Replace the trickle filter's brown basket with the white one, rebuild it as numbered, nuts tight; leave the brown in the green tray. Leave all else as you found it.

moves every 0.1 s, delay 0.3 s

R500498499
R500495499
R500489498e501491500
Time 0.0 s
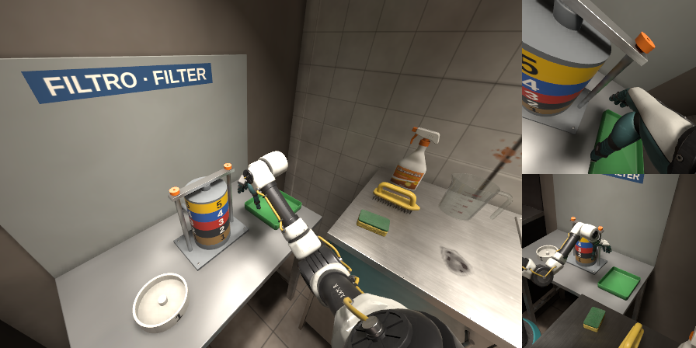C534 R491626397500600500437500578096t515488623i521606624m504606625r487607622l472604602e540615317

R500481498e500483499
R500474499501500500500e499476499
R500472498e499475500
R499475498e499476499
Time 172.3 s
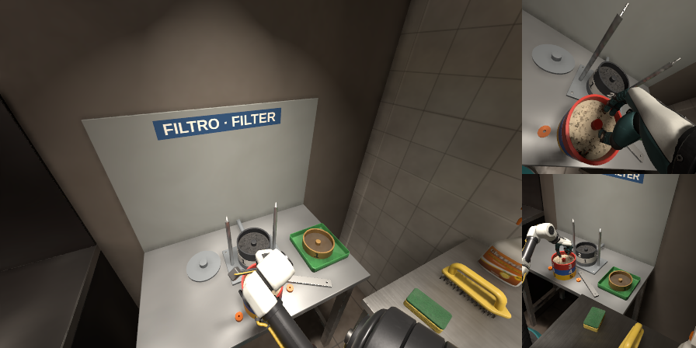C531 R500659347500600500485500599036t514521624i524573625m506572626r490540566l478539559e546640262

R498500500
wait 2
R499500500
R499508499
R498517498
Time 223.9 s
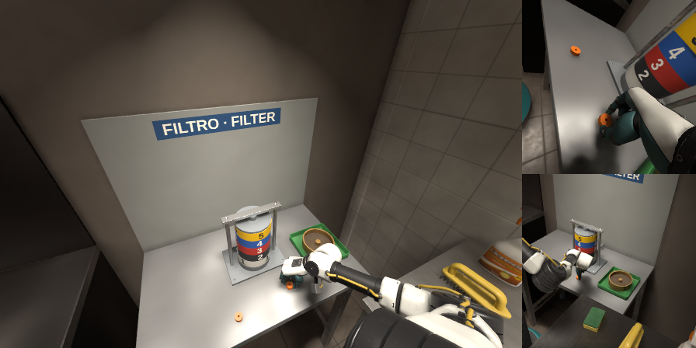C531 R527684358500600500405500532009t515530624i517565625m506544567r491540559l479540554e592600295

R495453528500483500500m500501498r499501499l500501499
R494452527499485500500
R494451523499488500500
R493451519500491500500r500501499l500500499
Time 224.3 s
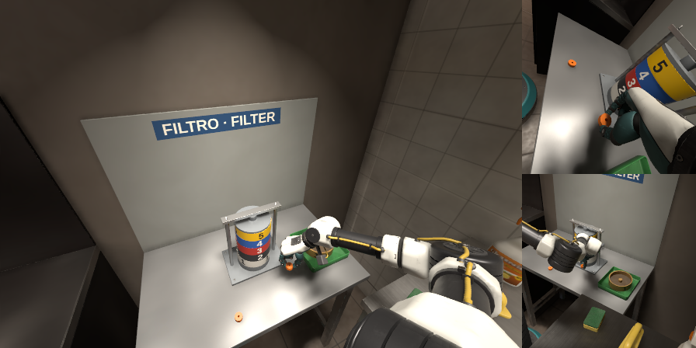C531 R525665368500600501401500511009t515530624i517565625m506544564r491541558l479541552e591586308

R493449516500494500500
R493449514500497500500
R493448515
R491450517500502499500
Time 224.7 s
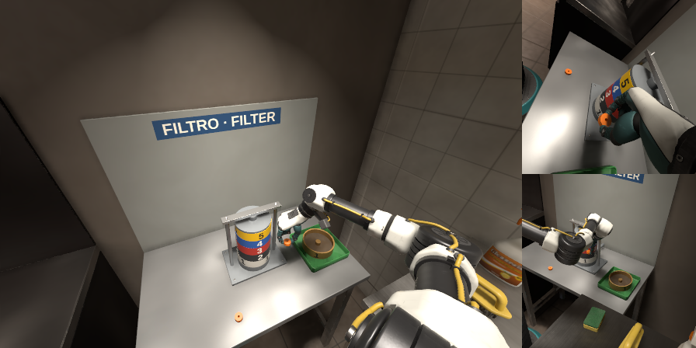C531 R523644378500600500400500494010t515530624i517565625m506545563r490542557l478542551e586585314

R489455520500504499500
R487466524500506500500
R487476528500508500500
R487488529500509500500
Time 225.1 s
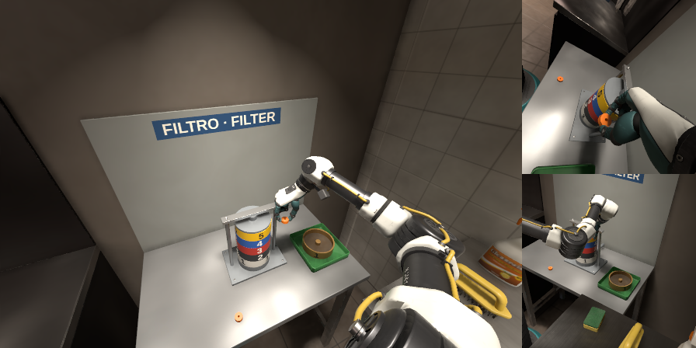C531 R520623385500600500400500494010t515530624i517565625m506545563r490542556l478542551e577587321

R488498527500509500500t503519493r500501499
R492506518500507499500
R496508508
R499505501
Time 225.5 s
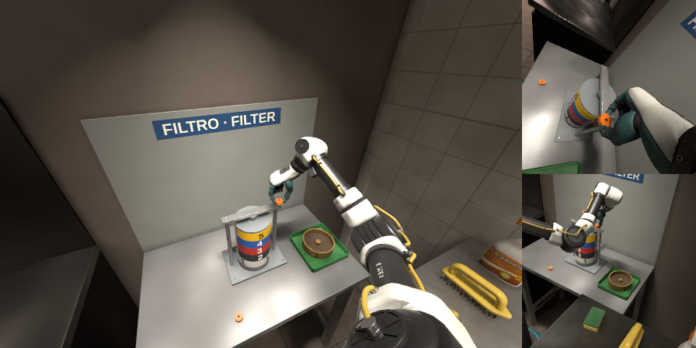C531 R515615397500600500400500506010t515530624i517565625m506545563r490542556l478542551e560593328

hold
hold
hold
hold
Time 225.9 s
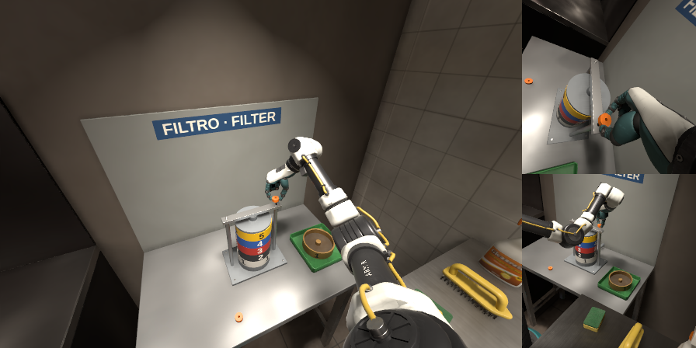C531 R513618401500600499401501510009t516531624i516566625m506545563r490543556l478542551e556595329

R499499499
hold
R500499500
R501500501
hold
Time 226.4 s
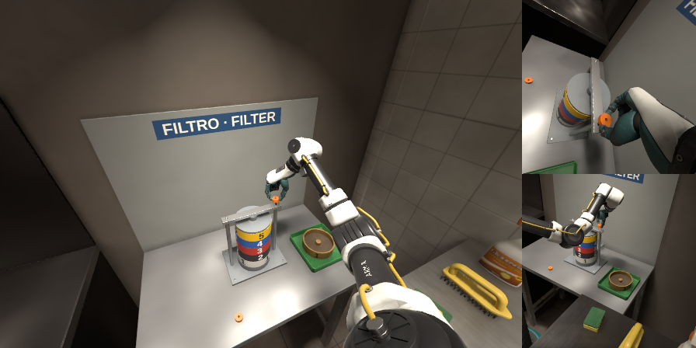C531 R513619401501600500401501510009t516531624i516566625m506545563r490543556l478542551e556595329

R500501499
R500501498
R500502498
R499502498
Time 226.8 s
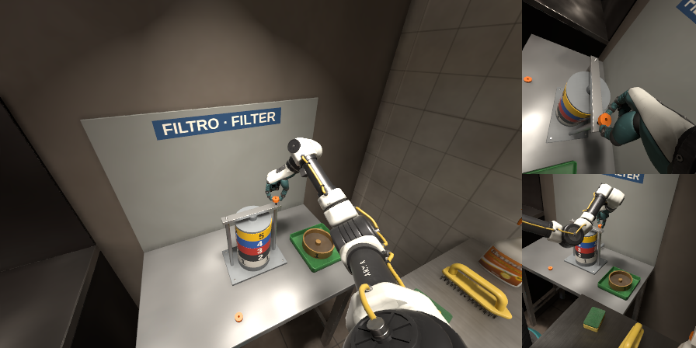C531 R514619402501600500401501510009t516531624i516566625m506545563r490543556l478542551e555595329

R499503498
R499502498
R499501498501500501500
hold
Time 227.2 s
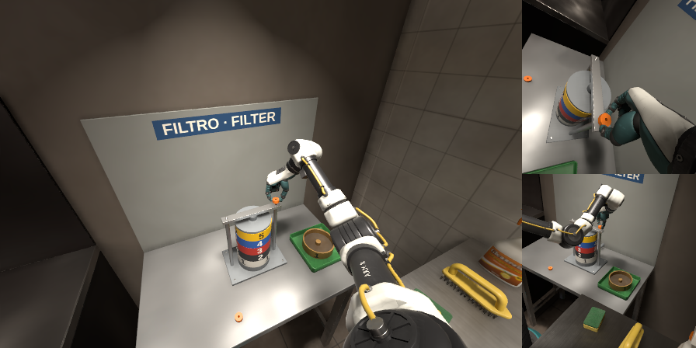C531 R514621402501600500401501510010t517530624i516565625m506545563r490543556l478542551e555595329

hold
R499498499
hold
hold
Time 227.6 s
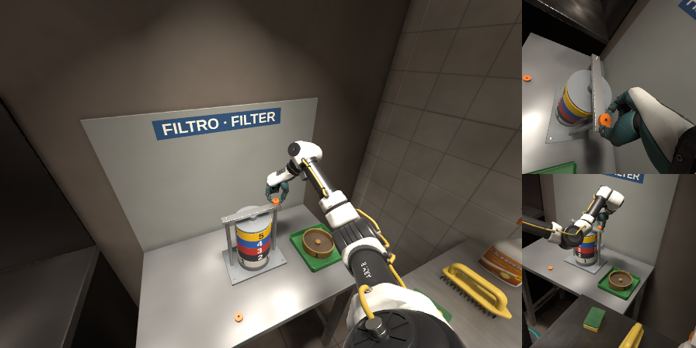C531 R514621402500600500401500510010t517530624i517565625m506545563r490543556l478542551e556596328

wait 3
R500499498t501512497i501489497
R501498498t500502500i500498500
R503498497t500498500i500502500
R504498497t500496500i500503500
R505498497t500492500i500507500m500500502r500499501l500499501
R505498496t499489500i500511499m500499506r500499502
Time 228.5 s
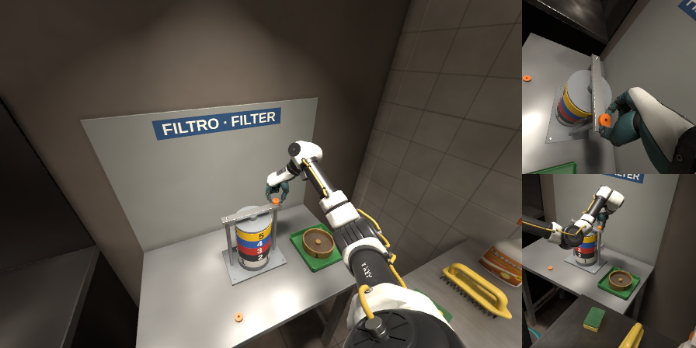C531 R514621402500600500401500510012t517528624i516566626m506545563r490543556l478542551e557595328

R505498496i500510499r500499505l501498505
R504498497t499495500i499506499m500500506r500499504l501499504
R502498497i499500500m500500506r500499506
R502498498i499497500r500499505l500500502
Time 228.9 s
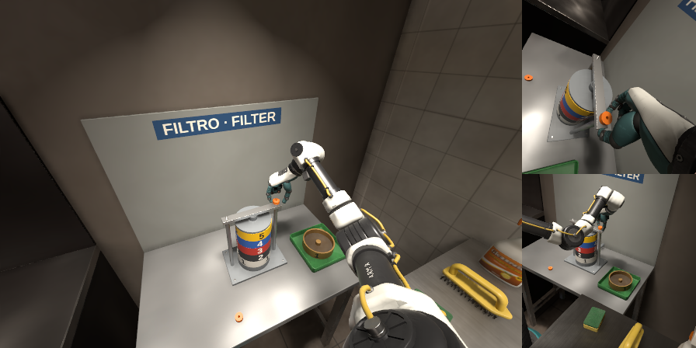C531 R516621401500600500401500510026t516519624i516577625m506544567r490542557l478541552e560595327

R508498506r500499505
R515498512r500500502l500500502
R521498505i500495500r500500501
R523499493500501499500i501492500l500500502
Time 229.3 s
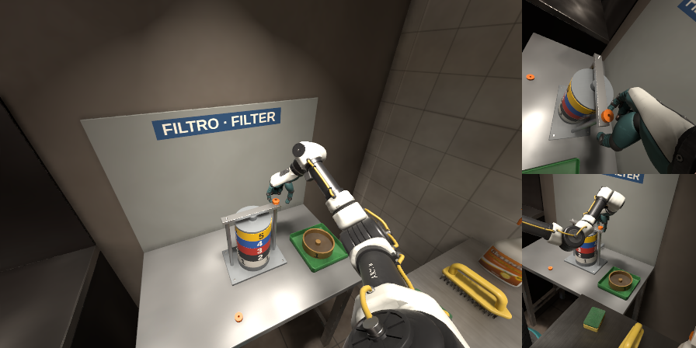C531 R517621401500600500401500510031t515516624i515580625m506544574r490540564l478540556e560594328

R516498481i502490500
R504498473i503489500
R488498476l501500501
R478498488500499500500i501501501
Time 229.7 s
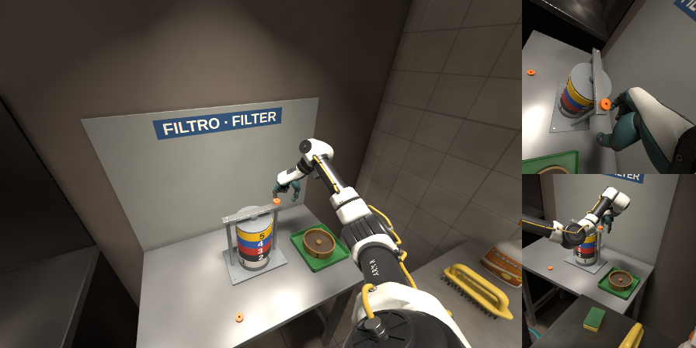C531 R526621402500600501401500512031t515516624i513581625m506544574r490540566l478540558e568591325

R477499505i500503500
R484499518i500504500
R498500523i498506500
R512500522i498503500
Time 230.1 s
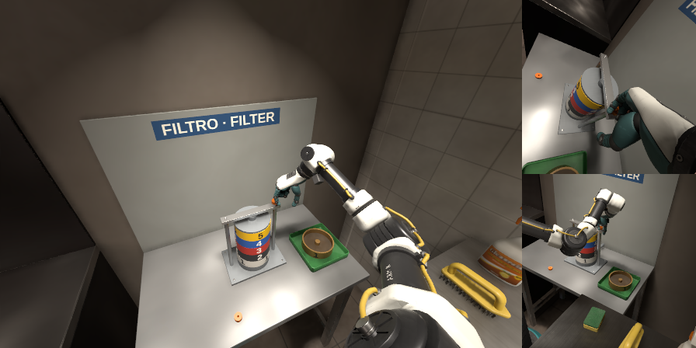C531 R520621397500600501401500511027t515516624i516574625m506544574r490540566l479539559e567593325

R522500509i497497500
R525498494i498494500
R518497481i500492500
R505497473i502490500
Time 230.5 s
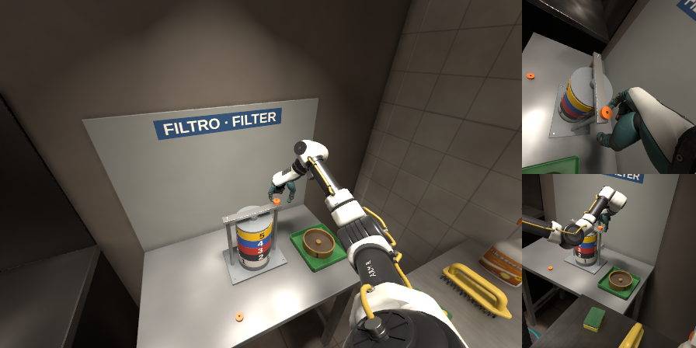C531 R521622404500600500401500510032t515516624i515583625m506544574r490540566l479539559e561593328

R487498473i502492500
R478498486i501499500
R478499505i501501500
R485500518i500503500
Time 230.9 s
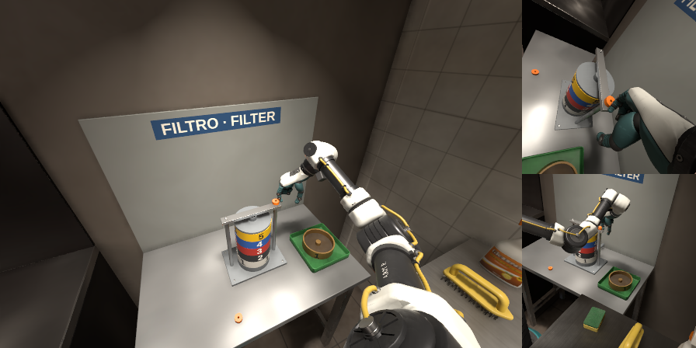C531 R524621397500600500401500511028t515516624i514574625m506544574r490540566l479539559e572590322

R499500523i499506500
R513500522i498504500
R523500510i498498500
R526499494i499495500
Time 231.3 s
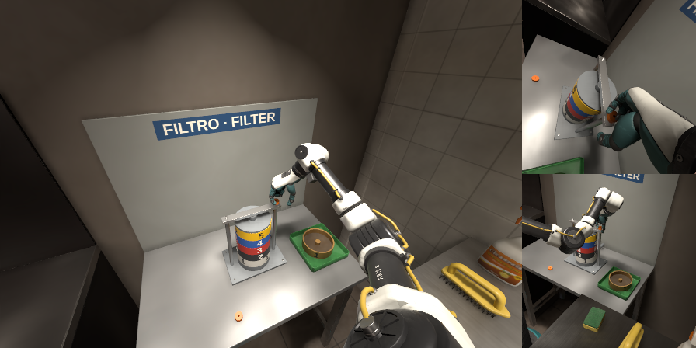C531 R517621401500600500401500510029t515516624i517577626m506544574r490540566l479539559e561594329

R518497481i500493500
R505497473i502491500
R487498474i502494500
R478498486
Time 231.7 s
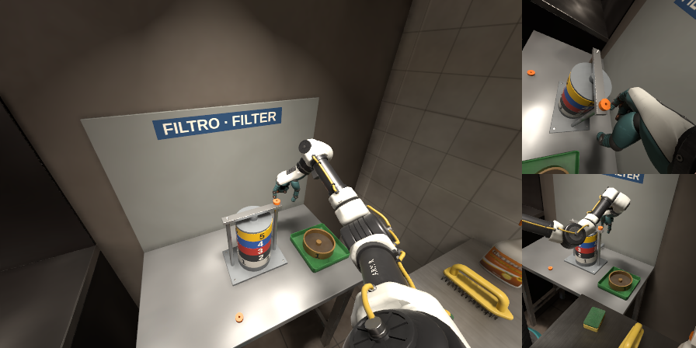C531 R525622402500600501401500512032t515516624i513584625m506544574r490540566l479539559e568591325

R478499505i501501500
R485500518i500503500
R499500523i499505500
R514500522i498504500
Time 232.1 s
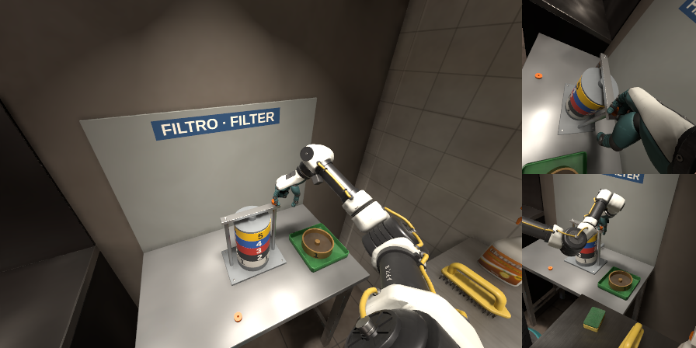C531 R519621397500600501401500511027t515516624i515573625m506544574r490540566l479539559e567593325

R523500509i498498500
R526499494
R518497480i500493500
R505497473i502491500
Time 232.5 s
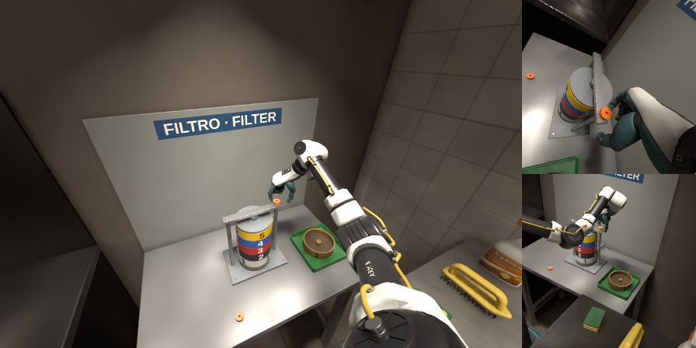C531 R521622404500600500401500510032t515516624i515583625m506544574r490540566l479539559e560593328

R488498474i502494500
R478498486i501500500
R478499505i501502500
R484500517i500503500
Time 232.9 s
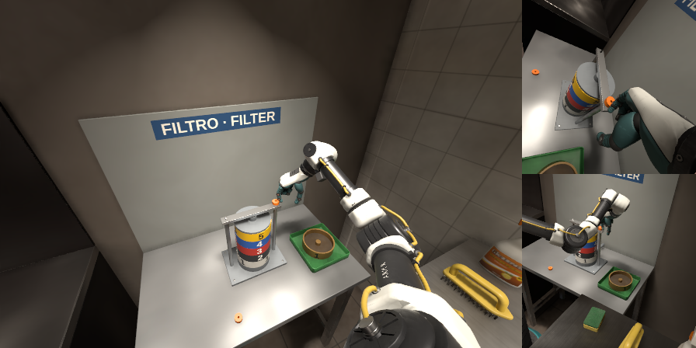C531 R524622397500600500401500511028t515516624i514575625m506544574r490540566l479539559e572590322

R492500515i499505500
hold
R502499501i499500500
Ri499499500
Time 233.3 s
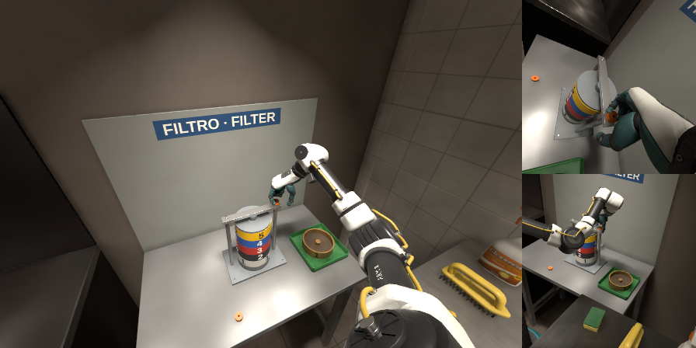C531 R517621400500600500401500510029t515516624i516577625m506544574r490540566l479539559e562595328

hold
hold
Ri500497500
Ri501496500
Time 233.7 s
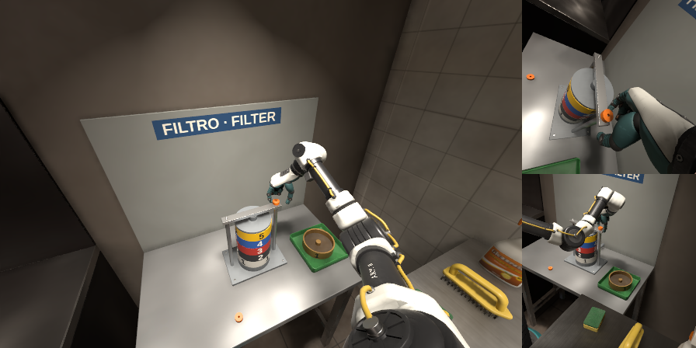C531 R517622401500600500401500511030t515516624i514580625m506544574r490540566l479539559e561595327

hold
Ri501496500
R505498502
R512498510i501495500
R519499509
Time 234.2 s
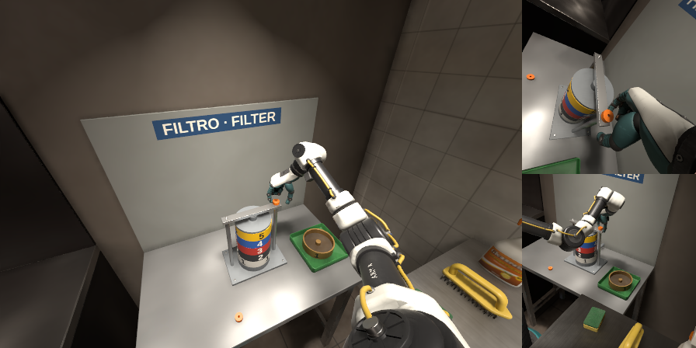C531 R517622401500600500401500511030t515516624i514579625m506544574r490540566l479539559e561595327

R524499500i501491500
R522499487i501490500
R511498476i502489500
R495498474i502494500
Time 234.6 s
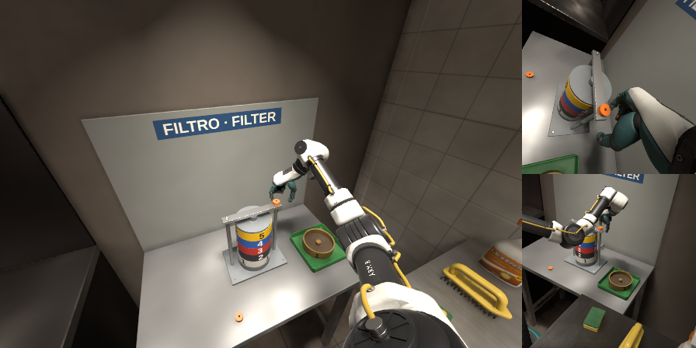C531 R522622404500600500401500511032t515516624i514583626m506544574r490540566l479539559e562592328

R482498482i501501500
R477499497i500505500
R480499512i499505500
R487500516
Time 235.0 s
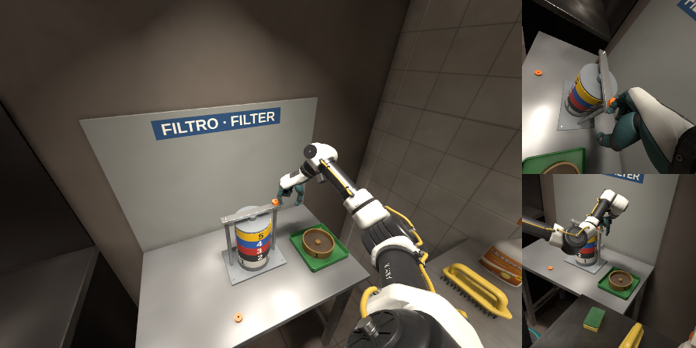C531 R523622397500600500401500511026t515516624i516572626m506544574r490540566l479539559e571591323

R495499511i498505500
R500500505i498501499
hold
R501498498i499498500
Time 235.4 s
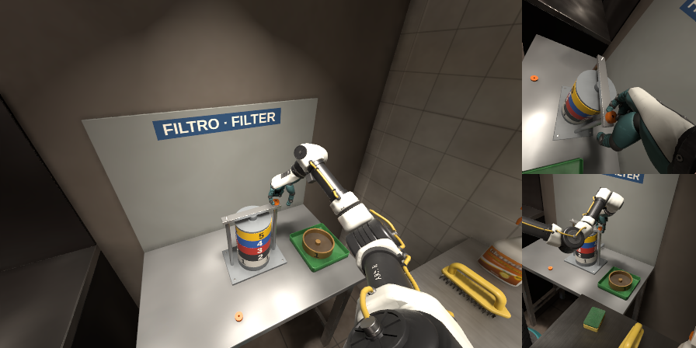C531 R517622400500600500401500510030t515516624i516578626m506544574r490540566l479539559e562595327

Ri499497500
hold
Ri500495500
hold
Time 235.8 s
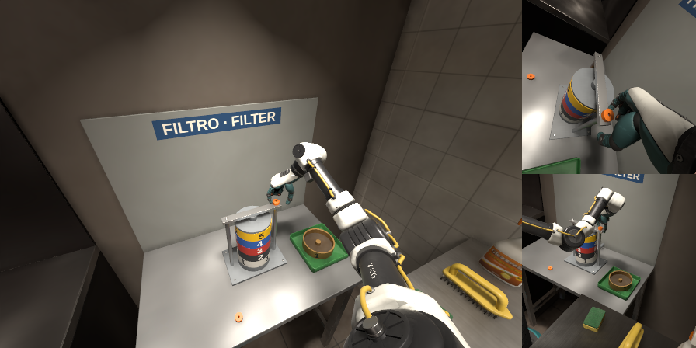C531 R517622400500600500401500511031t515516624i514581625m506544574r490540566l479539559e561595327

R505498503i501495500
R512497510i501494500
R519498509
R524498499i501491499
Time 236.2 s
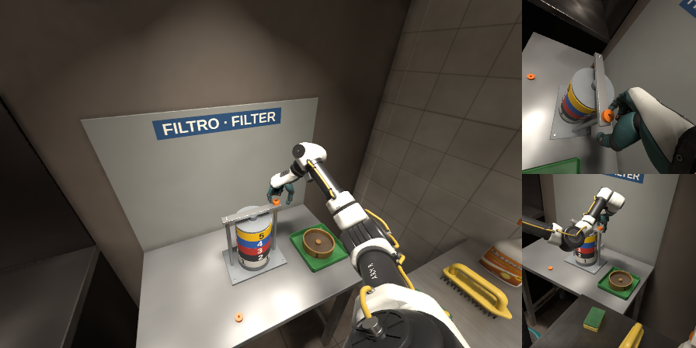C531 R517622401500600500401500511030t515516624i514580625m506544574r490540566l479539559e561595327

R521498487i502490499
R511498476i503490499
R495498474
R481497482i501502501
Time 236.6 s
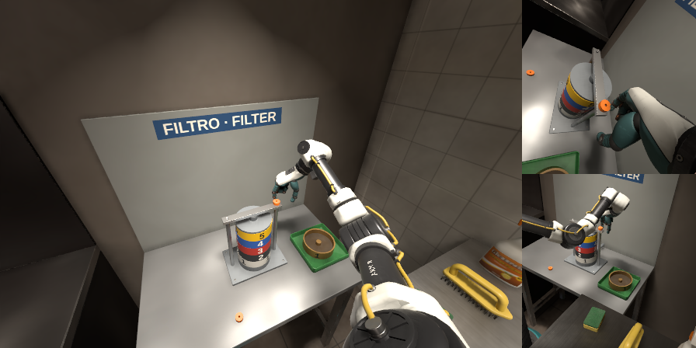C531 R525622403500600500401500511030t515516624i513579625m506544574r490540566l479539559e566591326

R477498498i500505501
R480499513i499504501
R484500516t500502500i499501500
R487501513i498502500
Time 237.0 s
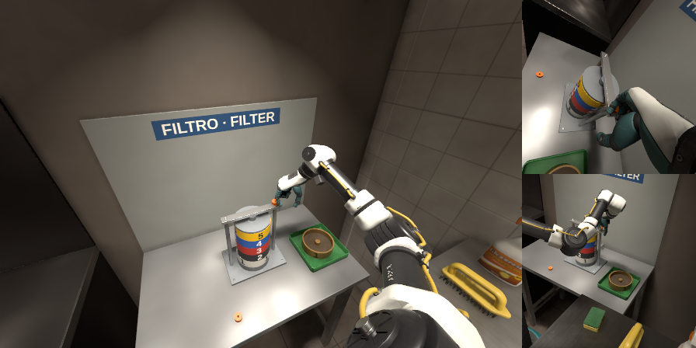C531 R521622396500600501401500511027t515516624i516574625m506544574r490540566l479539559e569592324

R491502506500497500500t500504500i499495499
R494501501500490500500t501516497i501483497m500500498r500500498l500500498
R496499498500480500500t502526493i503474493m500500497r500500497
R498498498501469500500t499500501i499503501m500500501r500500501l500500501
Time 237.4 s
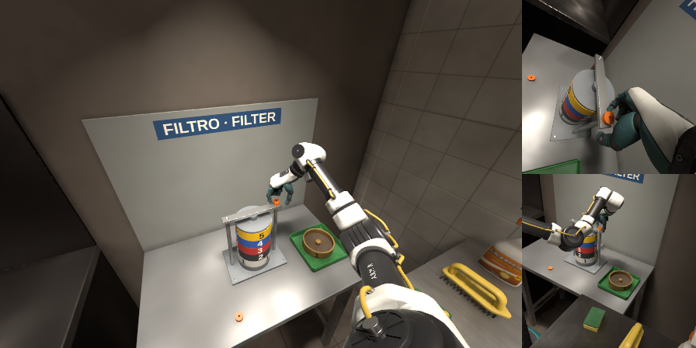C531 R516623401500600500401500510027t515518624i516576625m506544574r490540566l479539559e558596328

R500497497501468500500t500502500i501495499m500500501r500500501l500500501
R499497496500481499500t501516495i502480493m500500499r500501498l500500499
Rt503528489i504470488m500500497r500500497
R501498497500500500500i504474490m500500497r500500497l501500497
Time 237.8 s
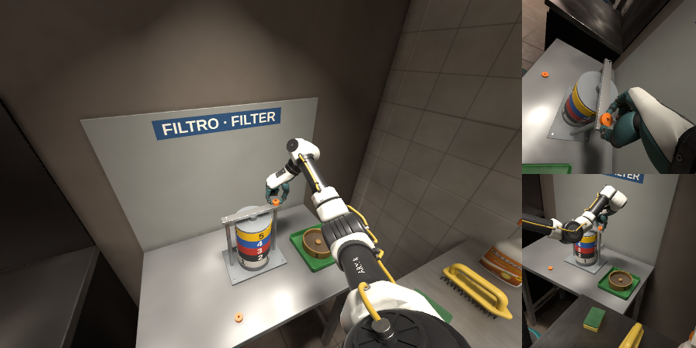C531 R514623401499600500403500476013t516528623i516568625m507544573r490540565l479539559e543591334

Rt504531487i502470487m500500497r500500497
Rt509533486i499468485m500500497l501501498
Rm500500497r500500497l500500498
Rt512533486m500500497l500500498
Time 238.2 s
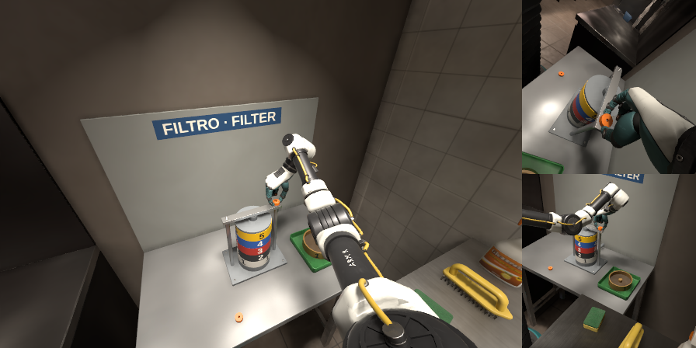C531 R514623401500600500406500466008t511530622i520564624m507544570r490540562l479540556e542590335

R500498499t512533485i504468485m500500497r499501497l500500498
R501498499500506500500
R501498499501521499500m500501498l500501498
R501498498501534499500
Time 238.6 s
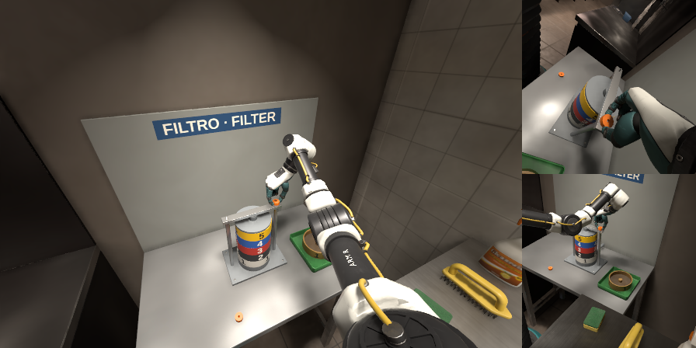C531 R514623401500600500406500466009t512530623i517564625m507544566r491540559l479540554e541589335

R502498497500542500500m500501498r500501499
R501498497500546501500
R500498497500547501500
R500498497500545500500i505467484r500501499l500501499
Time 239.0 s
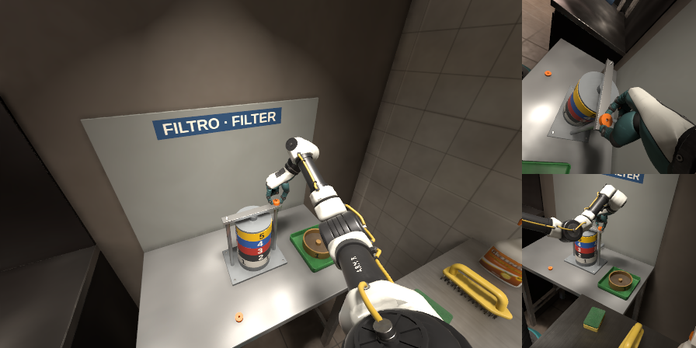C531 R514623401501600500400501500009t516530623i517565625m507545564r490541557l478541552e557596328

R500498497500543500500
R499498498501539500500
R500498498501535500500
R500498498500532500500
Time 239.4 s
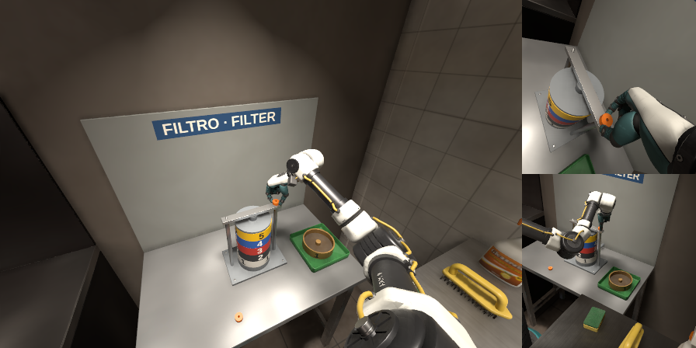C531 R514623401500600499421501562009t516530623i516565625m507545562r490542556l478542551e570598319

R500498498500531500500
R499498498500532500500
R499498498500531499500t503533485
R499498498500531499500
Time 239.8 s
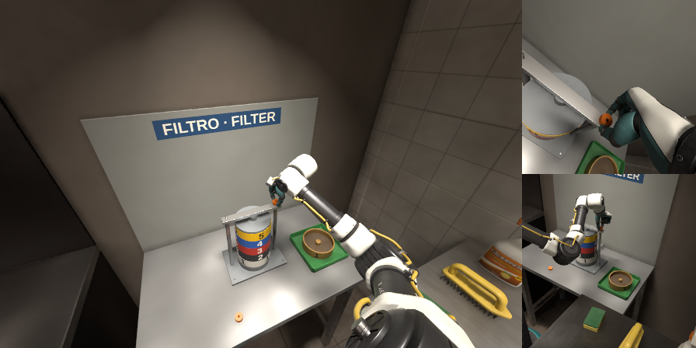C531 R514623401500600500461500592009t518530623i515565625m507545562r490543556l478542551e564607317

R500498498500531499500
R500498499500531499500
R500498499500532499500
R501498498500532499500
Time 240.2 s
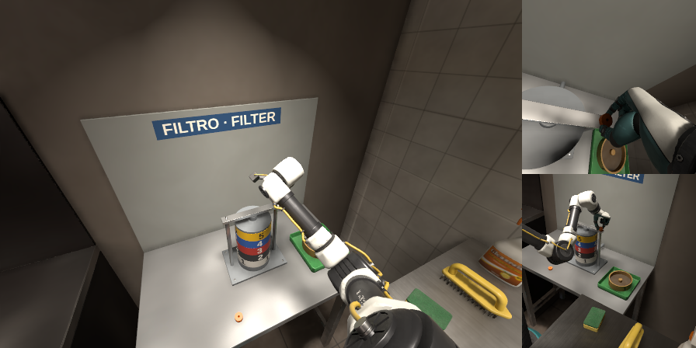C531 R514623401499600500506500600009t515530623i515565625m507545562r490543556l478542551e547616317

R501498498500531499500
R501498498500531499500
R501497498500528500500t511533485
R501497498500519500500
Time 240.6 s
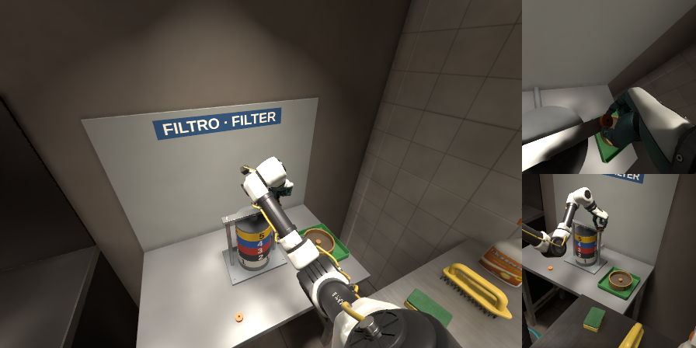C531 R514623401500600500550500587009t512531623i516564624m507545562r490543556l478542551e530617318

R501497498500510499500
R501497498500504499500
Rt514533485i505469485
hold
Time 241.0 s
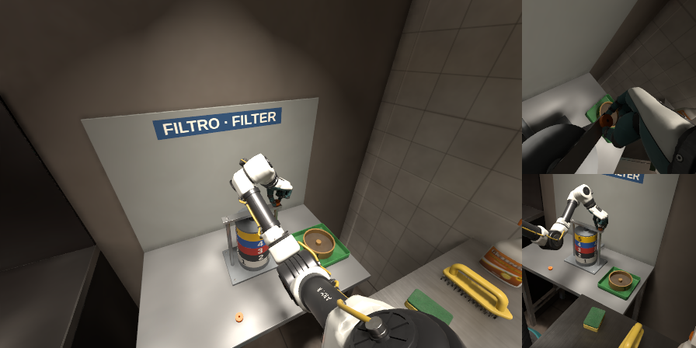C531 R514623401500600500576500565009t510531623i516564624m507545562r490543556l478542551e522614319

hold
Rt510523492i502479492
Rt502506499i500495499
Rt500499500i500501500
Rt501497500i501503500
Rt501497500i501503500
Ri500502500
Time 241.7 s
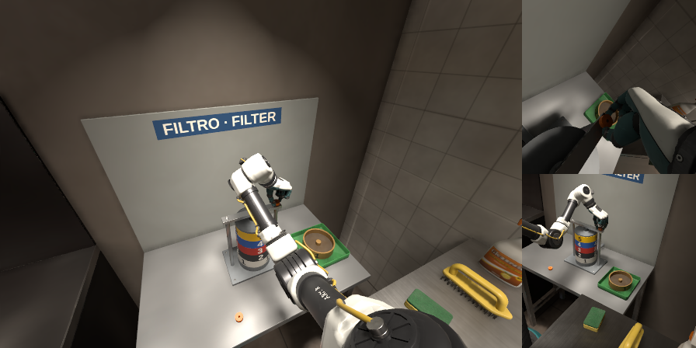C531 R514623401500600500577500564011t509529623i516565625m507545562r490543556l478542551e521614320

Rt500498500m500500501
Rt502497500i499500500m500499505r500497503l500499501
Rt504497501i499501501m500499506r500498506l501498505
R500498497i499502501m500500506r500499505l500498504
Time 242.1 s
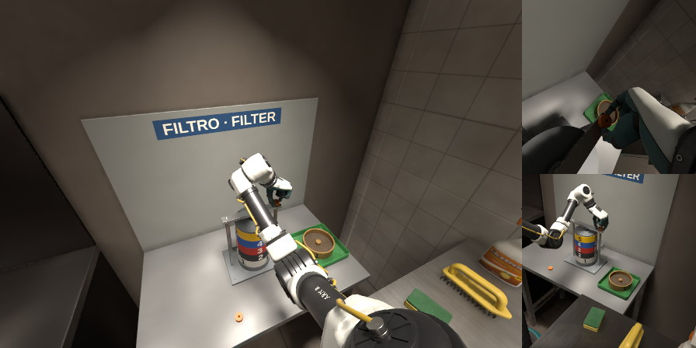C531 R514623401500600500577500563016t510526623i517568625m507545562r490543556l478542551e521614320

R500498497t503499501m500500506r500500503l501499506
Rm500500505r500500502
Rm500499503r500500502l501499504
Rm500500502r500500502l500500502
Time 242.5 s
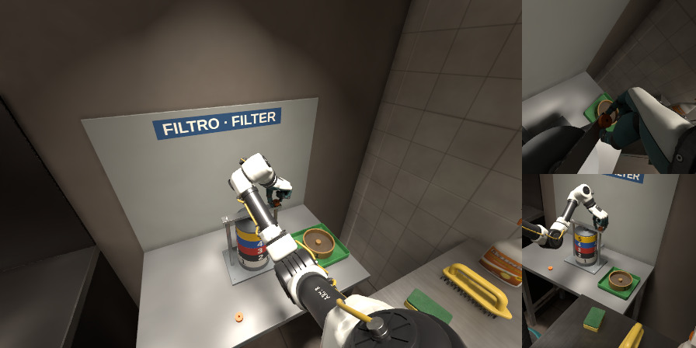C531 R514623401500600500577500564019t514523624i515570626m507544570r490541561l478540556e521614320

R500498499500494500500r500500502l500500501
R499498499500484500500r500500502
R500498499500474501500r500500502
R500498498500465501500
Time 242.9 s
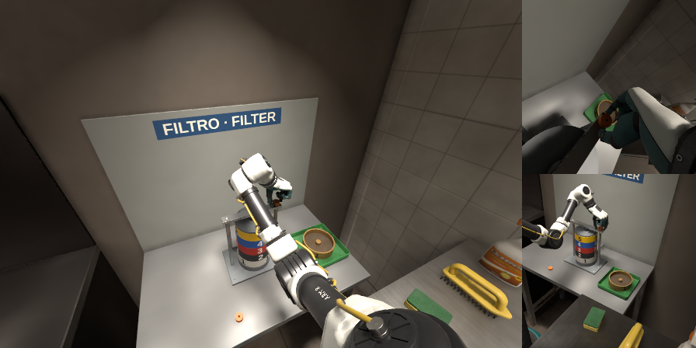C531 R514623401500600500575500566019t515523624i515570626m507544574r490540564l479539559e522614320

R500498498500460500500
R500498498501457500500
R499498499501461501500
R499498498500468501500
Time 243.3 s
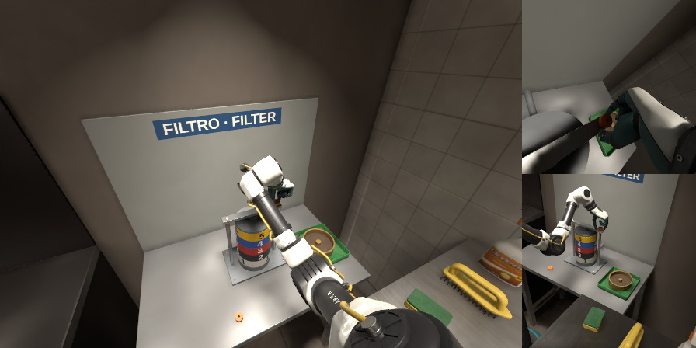C531 R514623401501600500536500593019t515523624i515570626m507544574r490540566l479539559e537617317

R499498498500479501500t500512500i500488500
R499497499500490500500i500487500
Rt500512500i500495500
Rt501507497i502487495m500500499r500500499
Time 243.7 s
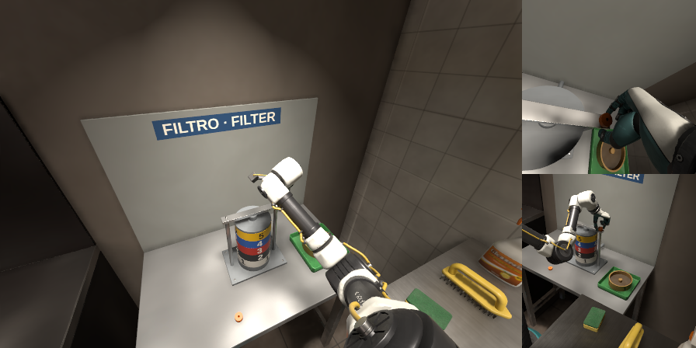C531 R514623401500600500490500600016t515525625i515568626m507544574r490540566l479539559e555612317

Rt503522491i505474489m500500497r500500497l500500498
Rt505534482i508462480l501500497
R499498498t505535483i507462481m500500497r500500497
Rt505536483i507461481m500500497r500500497l501501497
